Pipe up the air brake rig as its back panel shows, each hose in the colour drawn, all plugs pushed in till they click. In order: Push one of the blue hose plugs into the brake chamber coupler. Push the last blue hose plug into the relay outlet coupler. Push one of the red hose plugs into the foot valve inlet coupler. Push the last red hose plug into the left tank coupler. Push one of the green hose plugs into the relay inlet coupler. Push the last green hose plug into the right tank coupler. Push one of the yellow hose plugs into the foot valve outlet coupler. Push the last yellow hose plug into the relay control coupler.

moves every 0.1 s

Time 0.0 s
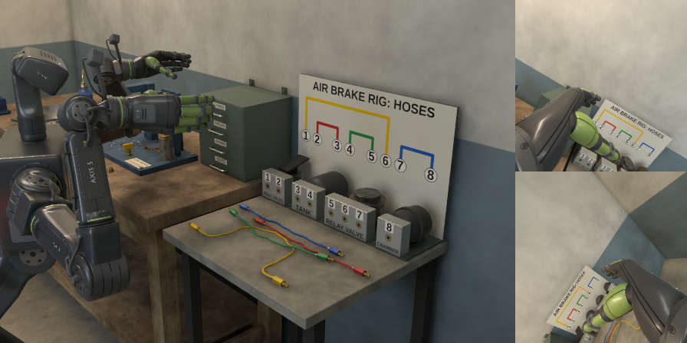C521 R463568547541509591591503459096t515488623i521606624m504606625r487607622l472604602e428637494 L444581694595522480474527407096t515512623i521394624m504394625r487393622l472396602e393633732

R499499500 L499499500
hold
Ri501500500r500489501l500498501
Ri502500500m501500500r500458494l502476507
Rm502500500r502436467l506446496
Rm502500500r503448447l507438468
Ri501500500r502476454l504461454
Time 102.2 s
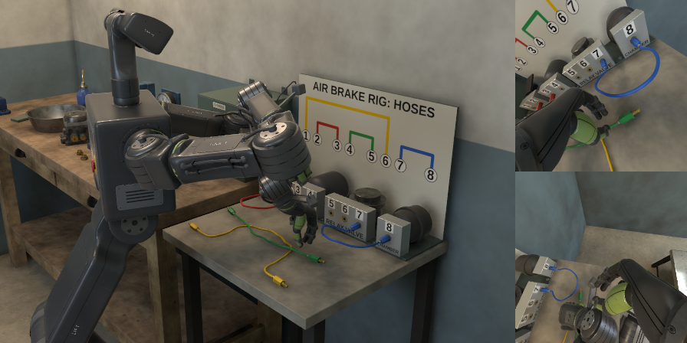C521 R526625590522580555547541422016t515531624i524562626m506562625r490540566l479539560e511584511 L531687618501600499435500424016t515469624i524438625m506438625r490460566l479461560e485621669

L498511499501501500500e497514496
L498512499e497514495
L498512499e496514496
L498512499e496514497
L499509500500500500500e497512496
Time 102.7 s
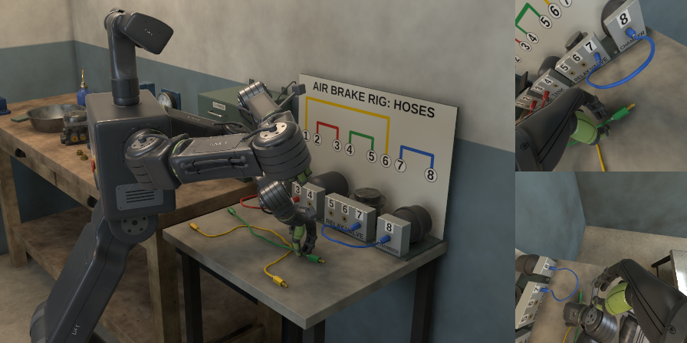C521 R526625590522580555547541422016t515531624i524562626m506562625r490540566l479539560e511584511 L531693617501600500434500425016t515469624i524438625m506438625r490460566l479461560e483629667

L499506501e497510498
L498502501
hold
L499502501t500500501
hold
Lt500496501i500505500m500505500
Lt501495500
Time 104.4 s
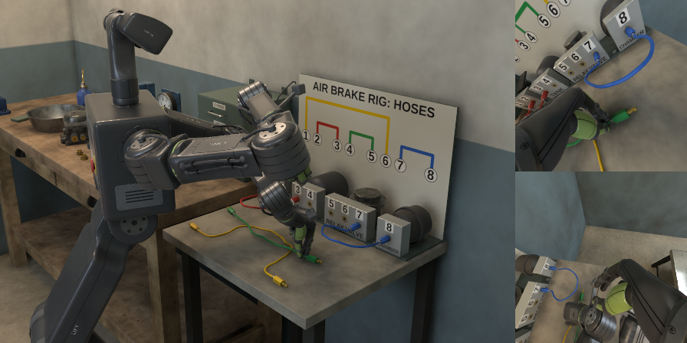C521 R526625590522580555547541422016t515531624i524562626m506562625r490540566l479539560e511584511 L531694617500600500434500425001t515466626i524451625m507449626r490460564l479461558e482631667

Lr500500497l501499497
Lr500500497
Li491525486l501500498
Lt508446466r500500497l500500498
L499499501500500500500l500500498
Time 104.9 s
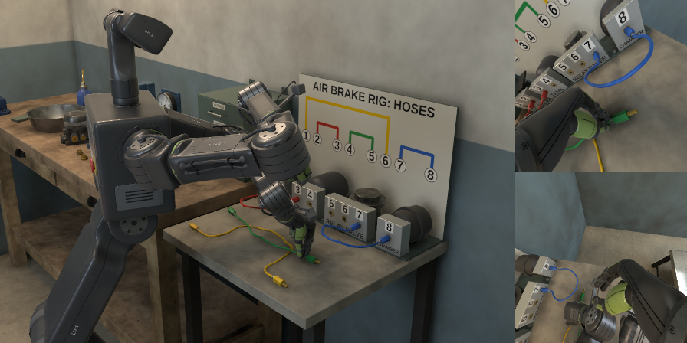C521 R526625590522580555547541422016t515531624i524562626m506562625r490540566l479539560e511584511 L531694617500600499434500425000t515464626i524450626m507450626r490460560l479460554e482631667

Lr500499497l500500498
Ll500499498
Ll500499498
Lr499499498
L498500500t507450470i492524487m497522484r499499499
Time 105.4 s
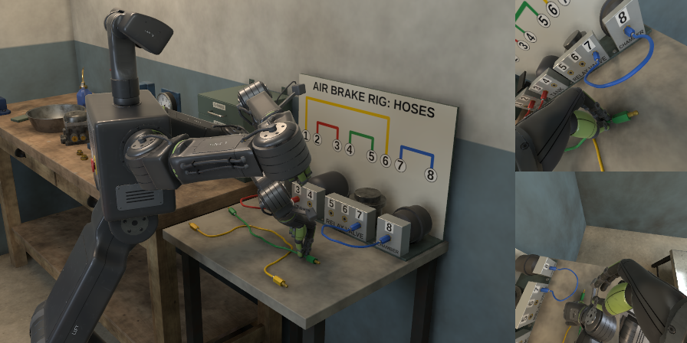C521 R526625590522580555547541422016t515531624i524562626m506562625r490540566l479539560e511584511 L531694617500600499434500425000t515464626i524450626m507450626r490459557l479459552e482631667

L498502501t504467485i496510495m498511492r500501502l500500502
Lt501493496i499496499m499495498r500501506l501501506
Lt500505499i500487501m500489500r500501505l500501505
Lt501506499i501488500m502488500
L499502502t501507499i500490499m502490500r500500502l500500502
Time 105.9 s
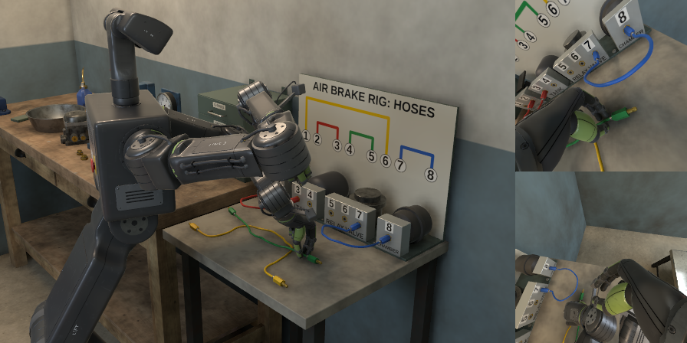C521 R526625590522580555547541422016t515531624i524562626m506562625r490540566l479539560e511584511 L531695617500600499434500425012t515466624i523440625m506438625r490460562l478460557e482631667

Lt501506500i500492499m501497500r500500502
Lt500506500i500494499r500500502
Lt500503500i500495500m499500500r500500503l501501502
Lt501487497i499506499m499505498r500500501l501500500
L498500500t503470488i498516496m499513494r500499498l500500498
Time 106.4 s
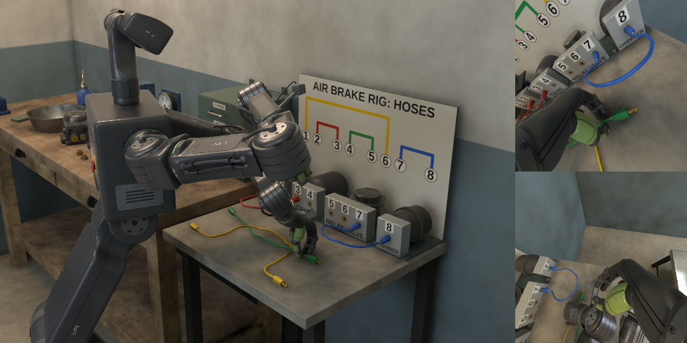C521 R526625590522580555547541422016t515531624i524562626m506562625r490540566l479539560e511584511 L531695617500600500434500425011t515464622i523436624m506439624r490460565l479461559e482631667

Lt506457477i497524492m499520490r500500497l501500497
L499498501t505468481m499516492r500500497l501500497
L499495501t504474486i499514495m499511494r500500497l501499498
L499493500501500500500t503481491i499512497m498508497l500500498
L498490500t502487495i500508498m499506498r500500497l500500498
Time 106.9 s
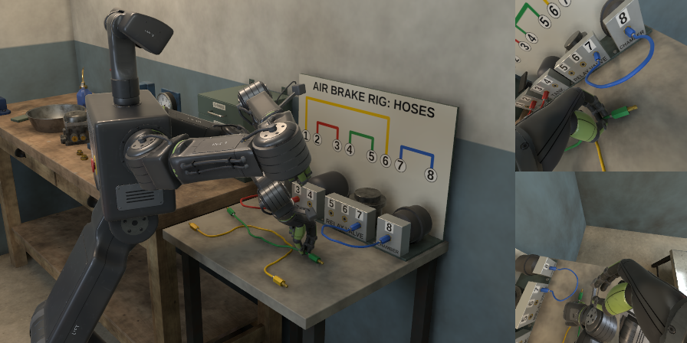C521 R526625590522580555547541422016t515531624i524562626m506562625r490540566l479539560e511584511 L531694617500600500434500425001t516457621i523440624m507442623r490460561l479460555e482631667

L498490500500499501500t500495499i500505499m499503500r500500497l500500498
L498492501t500498500i500503499m500502500l500499498
L499494501t500500501i500502500m500501500r500499497l500499498
L499495501t500501501i500501500r500499499
Lt500502501m500499500r499498500l500499500
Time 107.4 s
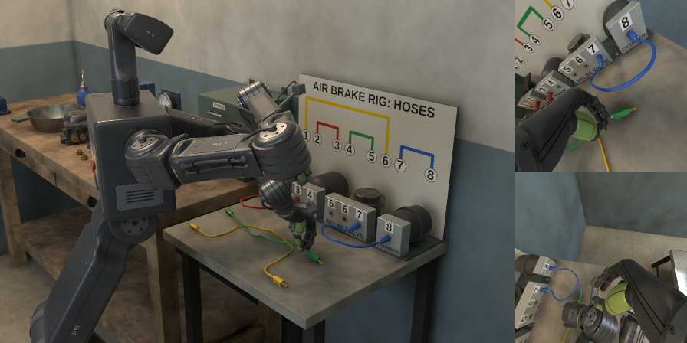C521 R526625590522580555547541422016t515531624i524562626m506562625r490540566l479539560e511584511 L531690617499600500435500424003t516460623i523441625m506442624r490459557l478459552e483629668

Lr499499502l500500502
Lt499502500r500500503
Lt499508501i500497501m501496501r500502508l501502507
Lr500501507
L499499500500502500500
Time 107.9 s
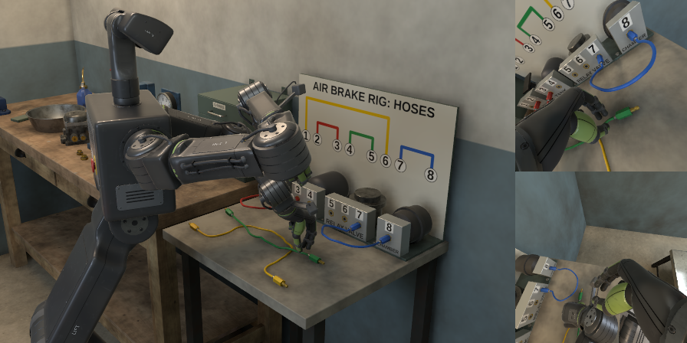C521 R526625590522580555547541422016t515531624i524562626m506562625r490540566l479539560e511584511 L531690617499600500435500424013t515467624i523439625m507438625r490460565l479461559e483629668

L500499501500504500500
L500499502500505499500
L500500502500506499500
L500500501500506500500
L500500501500506500500e497505505
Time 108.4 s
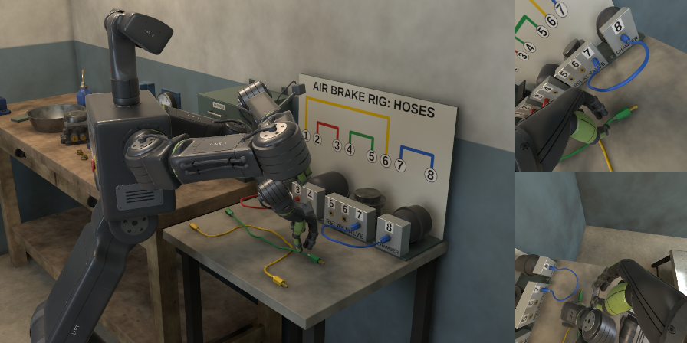C521 R526625590522580555547541422016t515531624i524562626m506562625r490540566l479539560e511584511 L531691618500600501427500432015t515468624i523438625m507438625r490459566l479461560e483628670

L500501501500505499500
L499503501e496509502
L499503501e496509501
L499504501
L499503501
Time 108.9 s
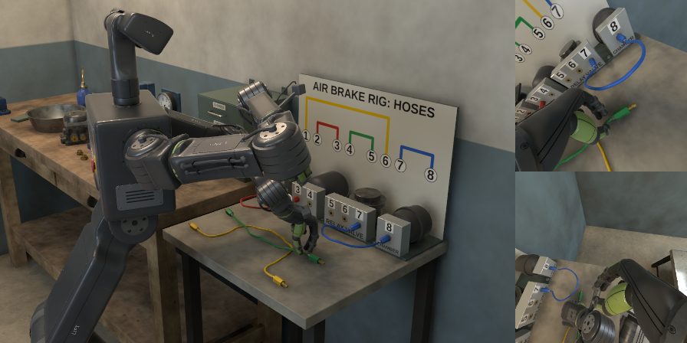C521 R526625590522580555547541422016t515531624i524562626m506562625r490540566l479539560e511584511 L532692618500600500425501434015t515468624i523438625m507438625r490459566l479461560e481632671

L499503500
L499504500
L498504501
L498503501
L499503501
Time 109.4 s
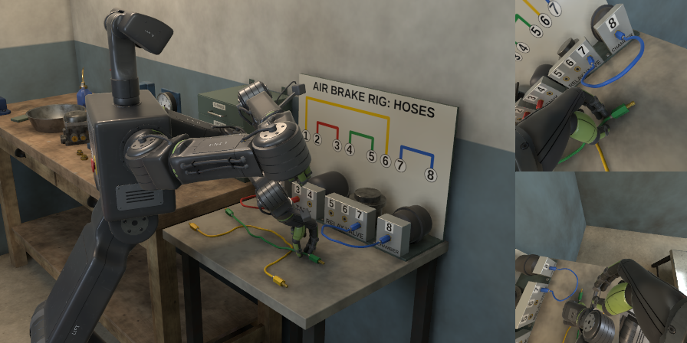C521 R526625590522580555547541422016t515531624i524562626m506562625r490540566l479539560e511584511 L532695618501600500425501434015t514468624i523438625m507438625r490459566l479461560e481633671

L499504500
L499499501
hold
Lt501501501
hold
L498499500
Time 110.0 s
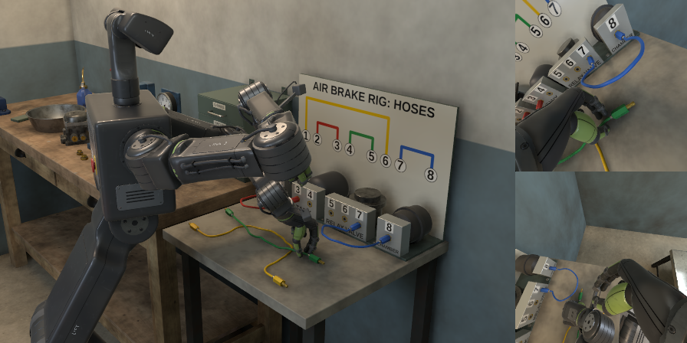C521 R526625590522580555547541422016t515531624i524562626m506562625r490540566l479539560e511584511 L532695618500600500425501434015t514468624i523438626m507438625r490459566l479461560e481633671

Lt501501500
Lt500494500i500505500m500505500
hold
Li500506500
Lt500493500i500506500m500505500
Lt500493499i500506499m500505500
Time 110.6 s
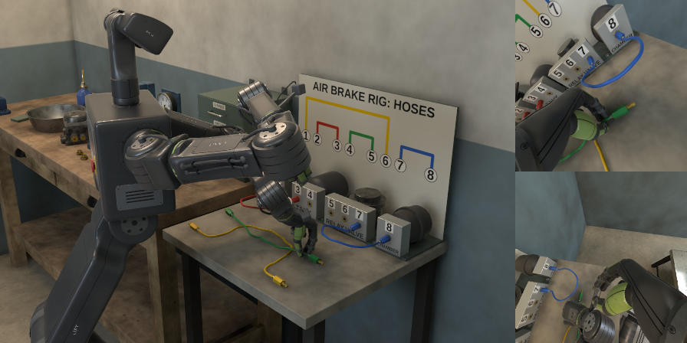C521 R526625590522580555547541422016t515531624i524562626m506562625r490540566l479539560e511584511 L532694618500600500425501434006t514464625i524444626m507443625r490459566l479461560e481633671

Lt501492499i500507499m500505500
Lt501491499i500507499m499506500
Lt501495499i500507499m499506500
Li499502499m499507499
Lt502479493i497510496m499509495r500500499l500500499
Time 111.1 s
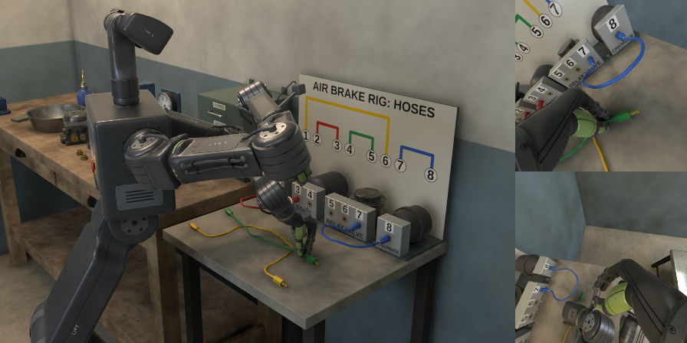C521 R526625590522580555547541422016t515531624i524562626m506562625r490540566l479539560e511584511 L532694618501600500425501434002t515465627i525449626m506448627r490459566l479461560e481633671

Lt504459481i494517492m498516489r500500497l500500498
Lt508445467i492525487m498523483l501500497
Lt508443465i491525486r500500497
Lm497523484r500500497l501499497
Lt508444466
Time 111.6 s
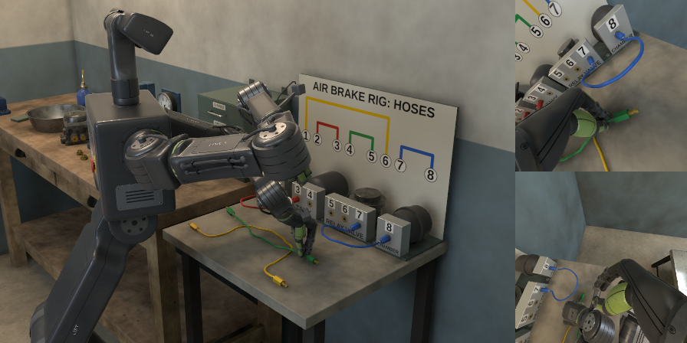C521 R526625590522580555547541422016t515531624i524562626m506562625r490540566l479539560e511584511 L532694618501600500425501434000t515462626i525448626m506450625r490460562l479461556e481633671

Lr500500497l500500498
Lr500499497l500500498
Ll500500498
R499499499 L499494501500499500500r500499497l500499498
R500498496 L499481502499498501500l500499498
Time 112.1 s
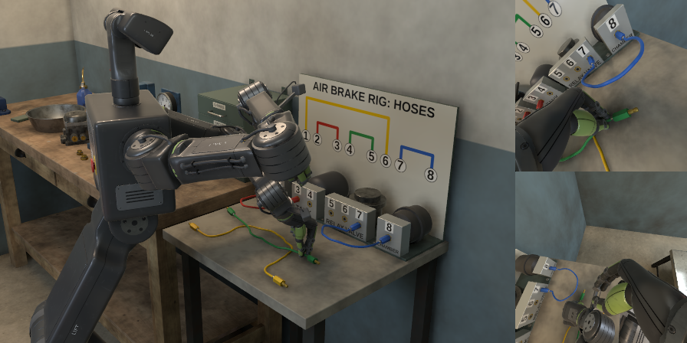C521 R526625590522580555547541422016t515531624i524562626m506562625r490540566l479539560e511584511 L531694618500600500425500434000t515462626i525447627m506450626r490459558l479460553e481632671

R502496491 L497469501499494502500r500499498
R504494485 L493463500498488503500l500499499
R505493480 L491463498497484504500r500499499l500499499e508481492
R506493477 L491467498497483505500r499499499e510473491
R507492476 L491471498497482505500e509472491
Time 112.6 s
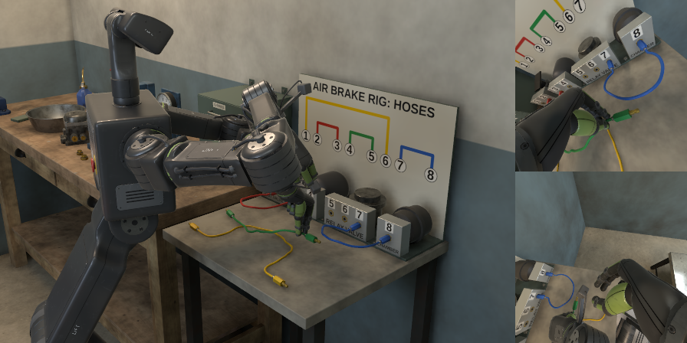C521 R529623581522580555547541422016t515531624i524562626m506562625r490540566l479539560e505586501 L529676617494600495442493419000t515462626i525447627m506450626r490458556l478458551e484622669

R508492475 L492474500497482505500e507473493
R508492476 L493478503496482505500e505474497
R507493479 L495485509496482504500e503478501
R505494483 L496492515495482504500e500485508
R503495489 L498496518495482504500e498487512
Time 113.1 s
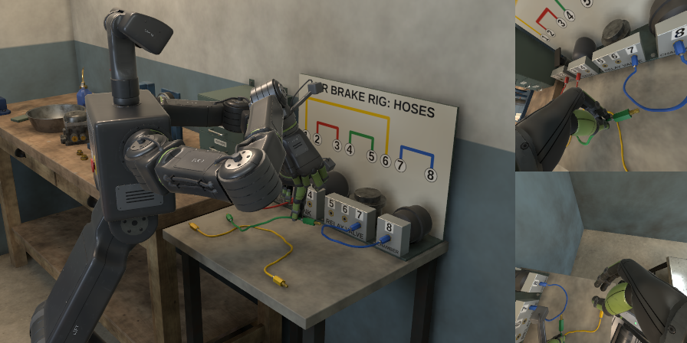C521 R533619568522580555547541422016t515531624i524562626m506562625r490540566l479539560e496590491 L526667620489598485474483405000t515462626i525447627m506450626r489457556l478458551e486610670

R501497494 L499498520495483503500e499490511
L500498520495482503500e497490513
L500499519495482503500e497488512
L500498518495483502500e497485512
Re500502500 L500499518494482502500e496485512
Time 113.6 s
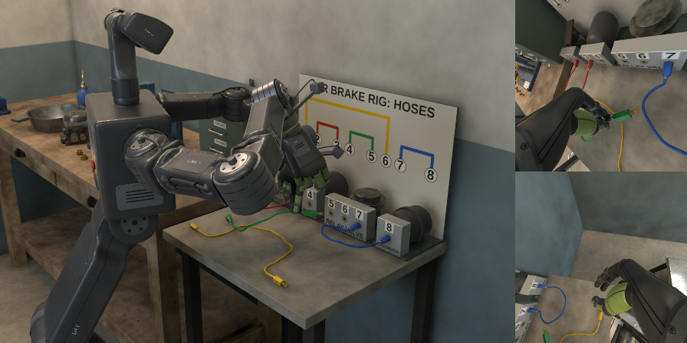C521 R534619566522580555547541422016t515531624i524562626m506562625r490540566l479539560e495591490 L526667630491596473507474404000t515462626i525447627m506450626r489457556l478458551e485604677

L502497518494482501500e496489512
L502499518494482501500
L502499518494482501500
L503498518494483500500
L504499517494483500500
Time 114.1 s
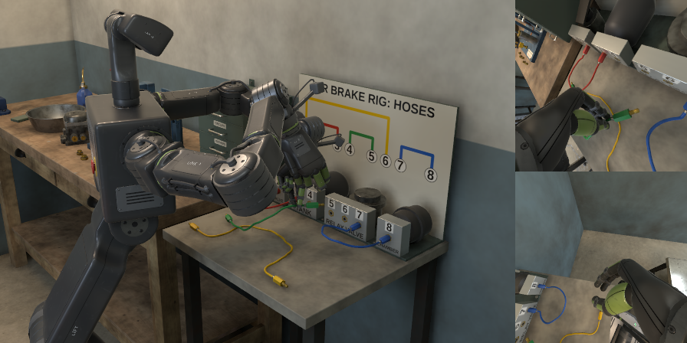C521 R534619566522580555547541422016t515531624i524562626m506562625r490540566l479539560e495591490 L529666639501592461539464415000t515462626i525447627m506450626r489457556l478458551e482602686

L504499517494482500500
L505499517494482499500
L505501516494482498500
L505506512495482498500
L504513507495482498500
